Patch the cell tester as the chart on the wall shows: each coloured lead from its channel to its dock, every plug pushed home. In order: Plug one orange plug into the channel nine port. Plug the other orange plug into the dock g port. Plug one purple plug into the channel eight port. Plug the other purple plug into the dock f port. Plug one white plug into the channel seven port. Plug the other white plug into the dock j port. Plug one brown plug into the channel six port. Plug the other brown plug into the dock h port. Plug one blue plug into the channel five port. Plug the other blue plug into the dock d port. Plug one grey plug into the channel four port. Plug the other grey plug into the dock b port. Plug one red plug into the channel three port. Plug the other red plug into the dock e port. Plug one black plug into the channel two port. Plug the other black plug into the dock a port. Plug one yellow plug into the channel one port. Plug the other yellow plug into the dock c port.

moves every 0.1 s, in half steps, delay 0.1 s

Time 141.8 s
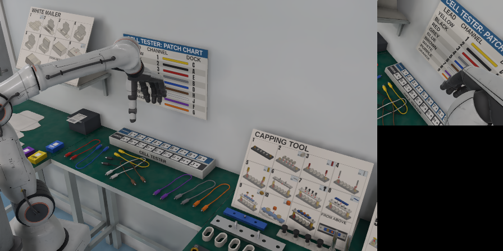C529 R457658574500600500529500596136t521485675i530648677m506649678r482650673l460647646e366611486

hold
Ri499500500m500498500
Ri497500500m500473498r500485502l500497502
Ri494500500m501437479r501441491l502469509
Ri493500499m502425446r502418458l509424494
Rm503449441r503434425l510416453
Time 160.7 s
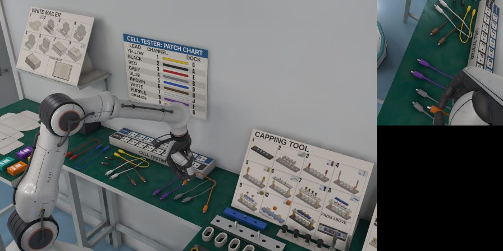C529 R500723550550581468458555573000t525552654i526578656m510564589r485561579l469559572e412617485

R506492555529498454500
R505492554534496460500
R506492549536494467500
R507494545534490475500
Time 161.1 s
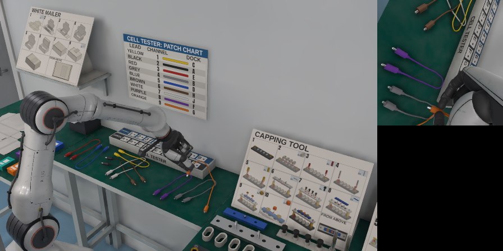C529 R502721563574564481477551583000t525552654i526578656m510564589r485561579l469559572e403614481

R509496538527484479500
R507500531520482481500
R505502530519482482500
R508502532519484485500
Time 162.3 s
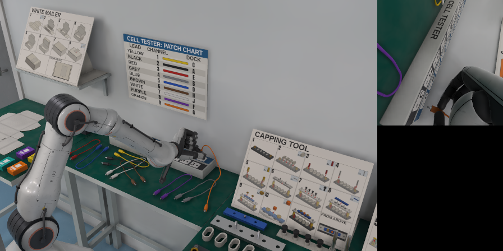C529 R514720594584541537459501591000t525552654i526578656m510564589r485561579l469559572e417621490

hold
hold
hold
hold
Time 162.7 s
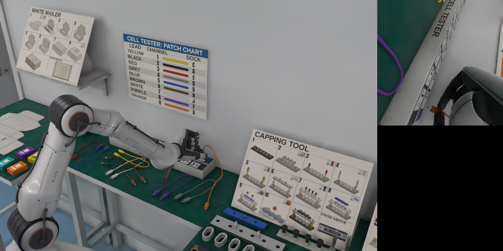C529 R515721595583540538459500591000t525552654i526578656m510564589r485561579l469559572e418621490

hold
R501498499
hold
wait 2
R496504502
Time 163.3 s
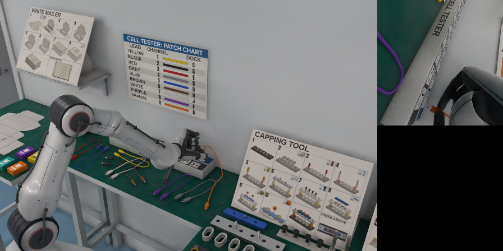C529 R515721595583540538459501591000t525552654i526578656m510564589r485561579l469559572e418621490

R495512506
R496512507
R502504507
R506500508
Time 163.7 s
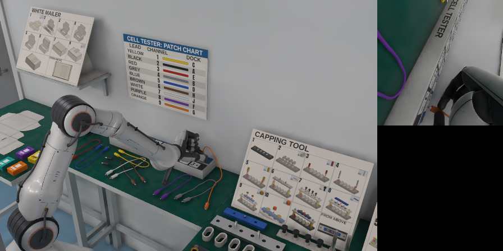C529 R515723596584540538459501591000t525552654i526578656m510564589r485561579l469559572e419622491

R510498510
R509498508
R504498504
R500502500
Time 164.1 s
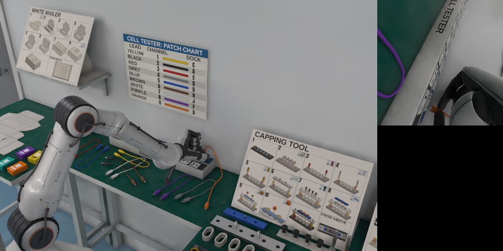C529 R517724598583540537459501591000t525552654i526578656m510564589r485561579l469559572e421623493

R499504499
R499506499
R497506497
hold
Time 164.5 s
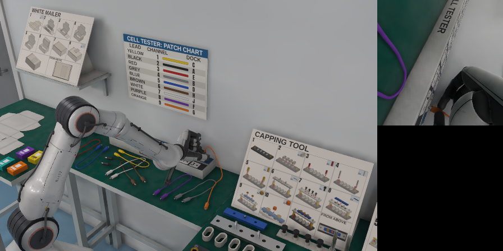C529 R517725598584540538459500591000t525552654i526578656m510564589r485561579l469559572e421624493

hold
hold
R495504493506502503500t502514493i502487493
R491504489510504504500t503515493i503486492
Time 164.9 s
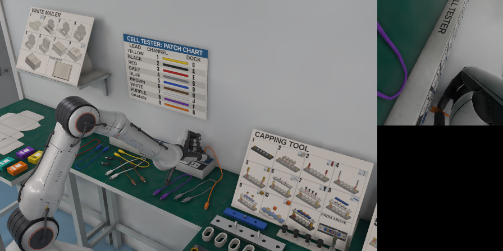C529 R517725598584540538459500591000t524552654i526578656m510564589r485561579l469559572e421624494

R491506492507504504500t503517492i503485492
R494508495
R496512496
R497516497
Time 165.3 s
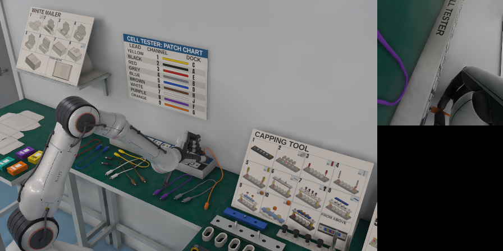C529 R516725597584540538461495592000t524552654i526578657m510564589r485561579l469559572e421624493

R497520497
R497524494
R497520494
R496520496
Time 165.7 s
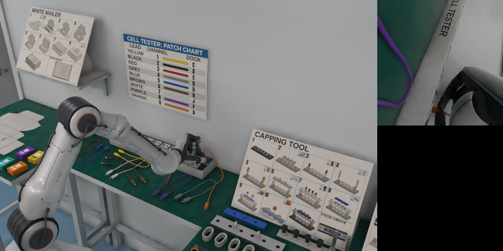C529 R516727597584540538461495592000t523553654i526578657m510564589r485561579l469559572e422625494

hold
R497518497
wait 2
R497512497t503508497i502492496
R497508497t501500500i500499500
R499504499t500499500i500501500
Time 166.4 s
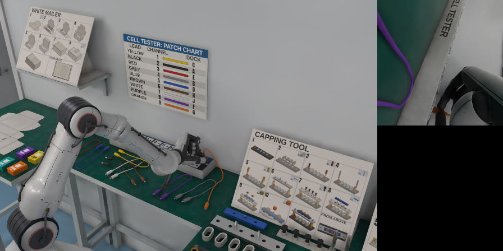C529 R515727597583540538461495592000t522553654i526579657m510564589r485561579l469559572e422625494

R500498497t500498500i499502500
R497496497t500498500i500502500
R491496495497500500500t500497500i500503500
R470492486490500499500t501496500i499507499m500498506r500497504l501498505
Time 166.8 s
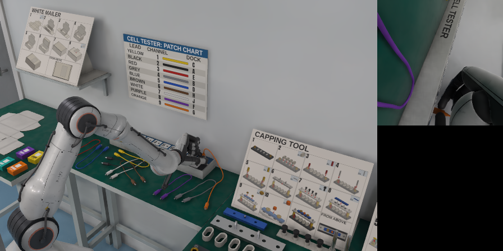C529 R515728596583541538461495592001t522550654i526581657m510564589r485561579l469559572e422625494

R450488478483502498500t502497500i499505499m499499508r501496505l500498505
R442480471470506497500m499500508r500500507l501497508
R445476468462508497500m500500508r500499505l500499505
R456474468462508500500m500499507l500500504
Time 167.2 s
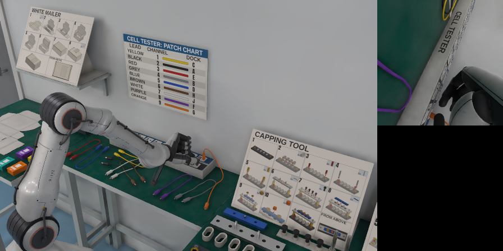C529 R505725591585544528463512592007t524547654i525587657m509563598r486559587l469556579e413619489

R469478471465508503500m500499505r500500503l501500502
R481480477473510508500t501500501m500500503r500500503l501499503
R485482481483514512500r500500503l501500502
R491484481485516513500r500500503l501500502
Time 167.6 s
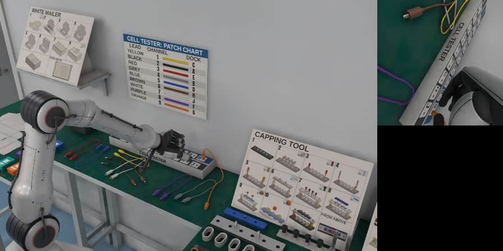C529 R499721584585551512468532589006t524547655i525587657m509562604r486557591l469556583e403615483

R494484480482514513500
R496482475476510514500r500500502
R499480469469508515500
R503480465465506520500
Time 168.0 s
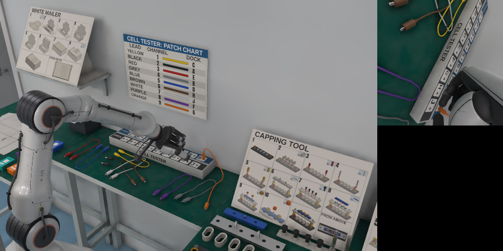C529 R498718578581559496472543586006t525547655i525587657m509562605r486557594l470556585e401614482

R507482463465504523500
R513484460467504527500
R517486461471504531500
R523486461476504535500
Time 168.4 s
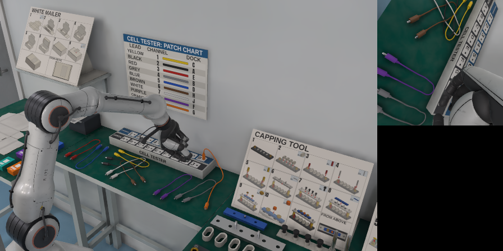C529 R499715569569569479465558574006t525547655i525587657m509562605r486557594l470556585e405616486

R524488459479504538500
R525492461486504539500
R528494461492504539500
R532496459496506540500
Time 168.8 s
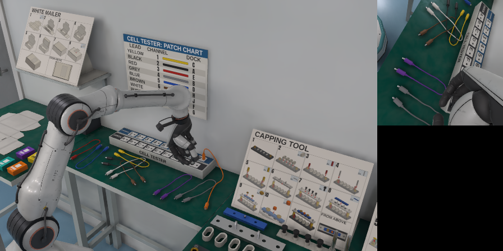C529 R503714561548582469449555567006t525547655i525587657m509562605r486557594l470556585e416621492

R534500458499506540500
R539502455504506542500
R541506453509508541500
R542510449513510539500
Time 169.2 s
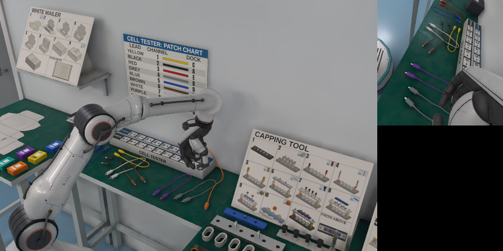C529 R509714552520593470437536569006t525547655i525587657m509562605r486557594l470556585e433631494

R543516445517510540500
R544524443520510537500
R543534442517512532500
R531542449509512522500
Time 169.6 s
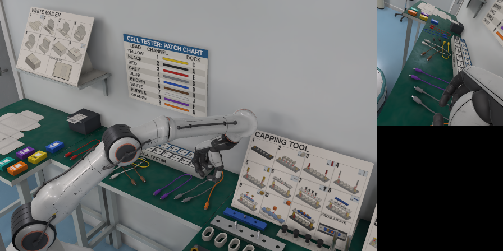C529 R516718541490598483436507576006t525547655i525587657m509562605r486557594l470556585e451646490

R518542460502508513500
R508526477
R503508491497502500500
hold
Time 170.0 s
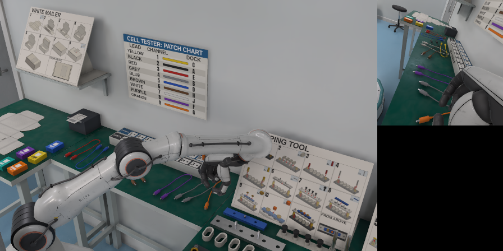C529 R520725535480597486439499580006t525547655i525587657m509562605r486557594l470556585e459655486

hold
R490520493499494499500t500497500i500503500
R483540489499488499500
R483546492500488500500
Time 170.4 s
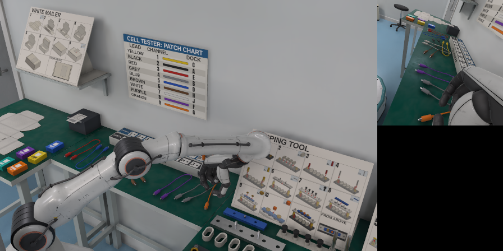C529 R519729534481597484437501578009t525545655i525589656m509562605r486557594l470556585e458655487

R487544493500488500500
R491542495500490500500
R494538497500492500500
R496532499
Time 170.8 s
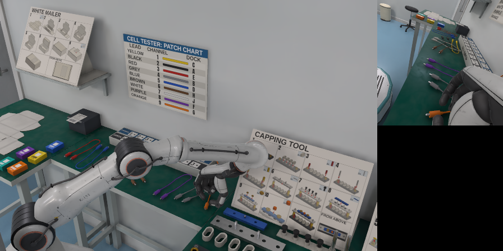C529 R517738532482597483431500573011t525544655i525590657m509562605r486557594l470556585e459656488

R496528499
R497514497
R499504499
hold
Rt499499501
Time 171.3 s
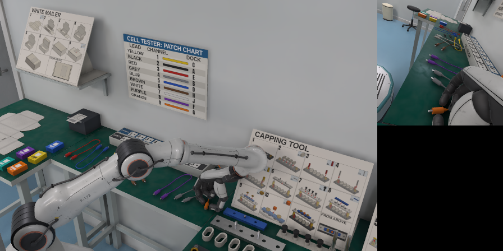C529 R516743532483597483430500572010t525544654i525590656m509562605r486557594l470556585e459657488

Rt499503501i499498501
R499502499t499505501i500496501
R499500499i500495500
Rt500503500i501495500
Rt500502500i501495500
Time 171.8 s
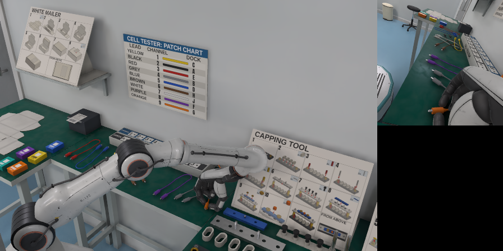C529 R516743533483597483430500572005t524548655i525586657m509562605r486557594l470556585e460658488

R496500499i501495500
Rt500498500i499500500
Rt500502498i500497498m500500499r500500498l500500499
Rt501506497i501494496m500500495r500500496l500500496
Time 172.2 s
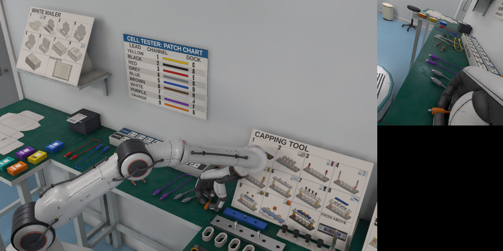C529 R516743532483597483430500572002t524549654i526582656m509562605r486557594l470556585e459657488

Rt501510496i502491495r500500496l501500496
Rt501508497i501493497m500500495r500500496l501501496
Rt500506499i500495499m500500496r500500496l501501496
R499496499t500502499i500498500m500500496r500501496
